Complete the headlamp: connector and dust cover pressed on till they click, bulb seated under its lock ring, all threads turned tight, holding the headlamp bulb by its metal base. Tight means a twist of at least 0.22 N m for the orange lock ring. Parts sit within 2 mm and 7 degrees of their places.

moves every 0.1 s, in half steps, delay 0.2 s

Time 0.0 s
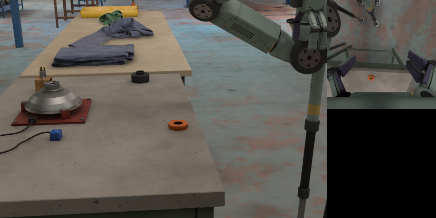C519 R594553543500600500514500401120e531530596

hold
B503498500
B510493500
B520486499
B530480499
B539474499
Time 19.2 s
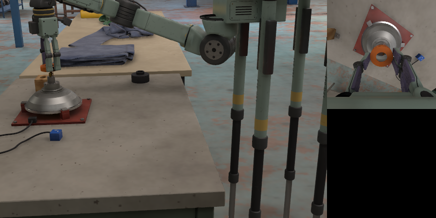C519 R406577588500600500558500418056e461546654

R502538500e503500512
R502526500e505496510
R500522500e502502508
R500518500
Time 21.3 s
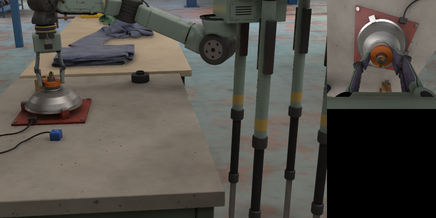C519 R407588588500600500401500490056e464539657

R500502500500618500500e502496500
R500502500500616500500
R500502500500616500500e498502500
R500502500500618500500e498504502
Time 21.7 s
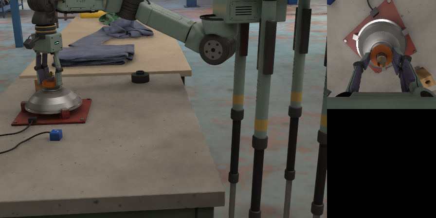C519 R407588588500600500428500569056e465537656

R500502500500620500500
R500502500500618500500e498504500
R500502500500618500500
R500502500500620500500e500498498
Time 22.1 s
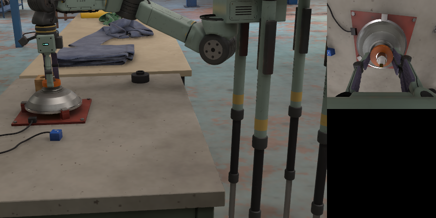C519 R407588588500600500505500600056e465537657

R500502500500616500500e496508500
R500502500500616500500
R500502500500618500500e500498498
R500502500500618500500e498506502
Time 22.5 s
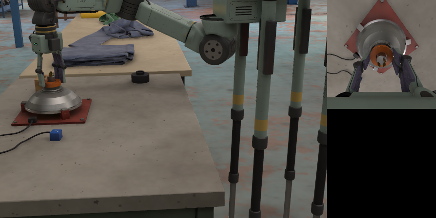C519 R407588588500600500579500561056e465537657

R500502500500614500500
R500502500500594500500
R500502500500566500510
R500502500500536500500
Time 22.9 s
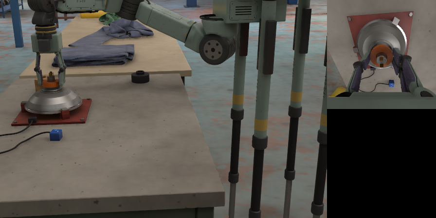C519 R407588588500600500599500487056e466536656

R500500500500512500500
R500498500
R500498500500496500500
R500500500500472500500
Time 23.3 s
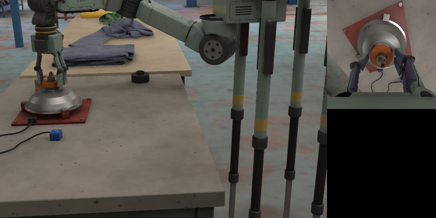C519 R407588588500600500596500471066e466535656

R500500500500446500500
R500500500500420500500
R500500500500402500500
R500502500500394500500
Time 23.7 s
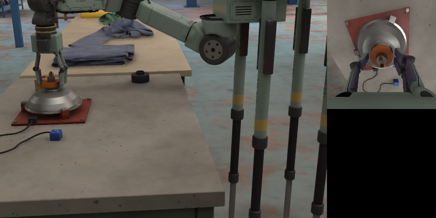C519 R407588588500600500600500506066e465537657

R500500500500390500500
R500500500500392500500
R500500500500394500500
R500502500500392500500
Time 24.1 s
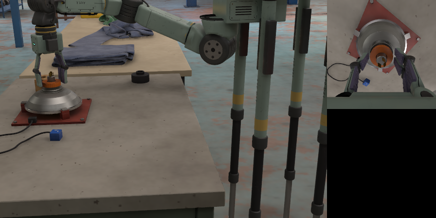C519 R407588588500600500566500575066e464541657

R500500498500392500500
R500500500500390500500
R500500500500392500500
R500500500500394500500
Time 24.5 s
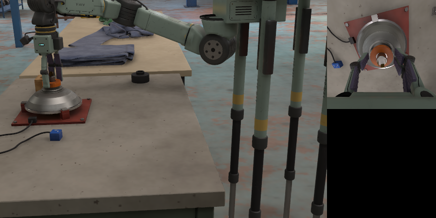C519 R407588588500600500492500600066e463545657

R500500500500390500500
R500500500500390500500
R500502500500394500500
R500500498500394500500
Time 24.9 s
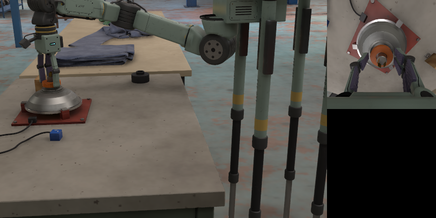C519 R407588588500600500424500565066e462548657

R500500498500396500500e502494500
R500500500500412500500
R500500502500434500481
R500500500500462500500
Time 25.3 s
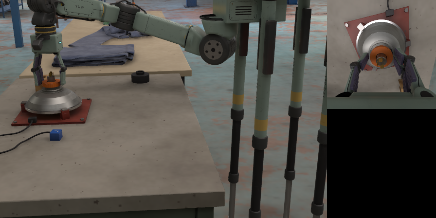C519 R407588588500600500400500498066e462548657

R500500500500488500500
R500500500500524500500
R500500500500554500500
R500500500500582500500
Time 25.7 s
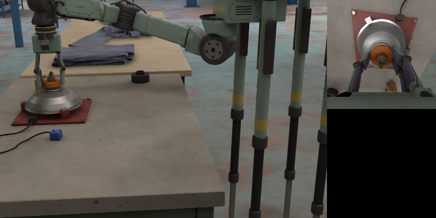C519 R407588588500600500401500488057e461548657

R500500500500598500500
R500500500500608500500
R500500500500608500500
R500500500502610500500
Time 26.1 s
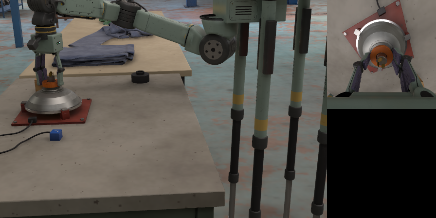C519 R407588588500600500415500552056e462545657

R500500500500610500500
R500500500500610500500
R500500500500608500500
R500500500500606500500
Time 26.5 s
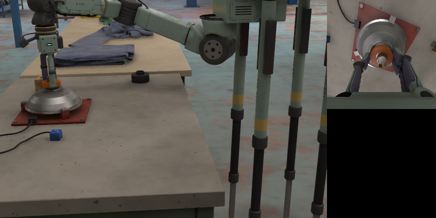C519 R407588588500600500479500598056e464542657

R500500500500606500500
R500500500500608500500
R500500500500608500500e504488496
R500500500500608500500e496506498
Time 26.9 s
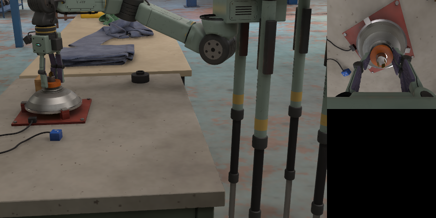C519 R407588588500600500554500584056e465538657

R500500498500610500500
R500500498500610500500
R500500498500604500500
R500500498500588500500
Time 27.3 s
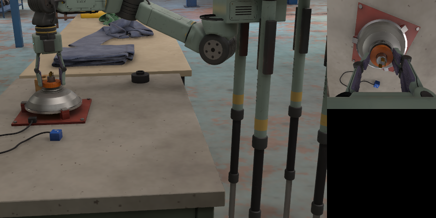C519 R407589589500600500598500520056e466536657

R500500498500564500500
R500500498500536500500
hold
hold
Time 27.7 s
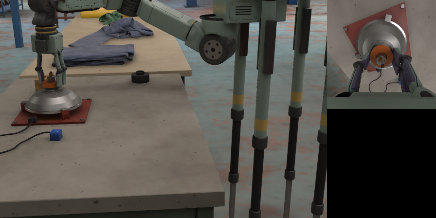C519 R407589589500600500596500471056e467533656

R500500498500500500510
hold
hold
hold
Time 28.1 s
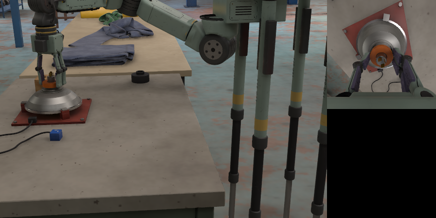C519 R407589588500600500596500470064e467533655

R500500502500494500500
R500500502500472500500
R500500500500446500500
R500502500500418500500
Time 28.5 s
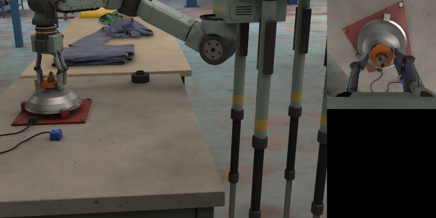C519 R407589588500600500598500479066e467534656

R500502500500396498500
R500500500500386500500
R500500500500384500500
R500500500500386500500
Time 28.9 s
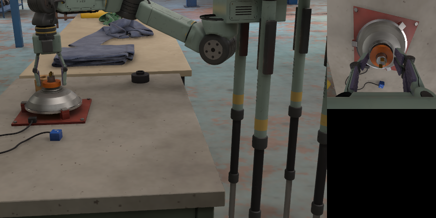C519 R407589588500600500588500547066e465538657

R500500500500384500500
R500500500500384500500
R500500500500386500500
R500500498500386500500
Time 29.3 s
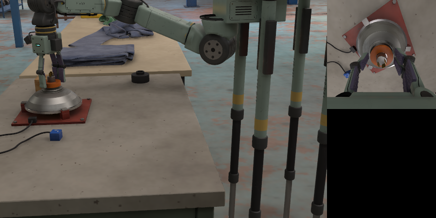C519 R407589588500600500523500597066e464542657

R500500500500386500500
R500502500500384500500
R500500500500384500500
R500500500500384500500
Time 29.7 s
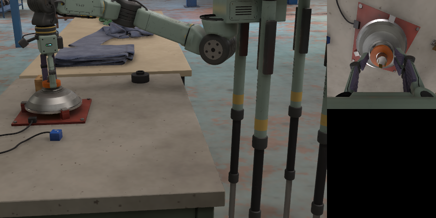C519 R407589588500600500444500583066e462546657

R500500500500388500500
R500500500500384500500
R500500498500388500500e500498498
R500500500500408500500
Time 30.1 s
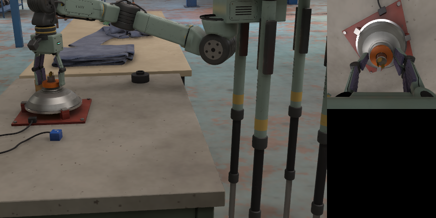C519 R407589588500600500401500513066e461548657

R500500500500432500481
R500500500500462500500
R500500500500488500500
R500500500500522500500
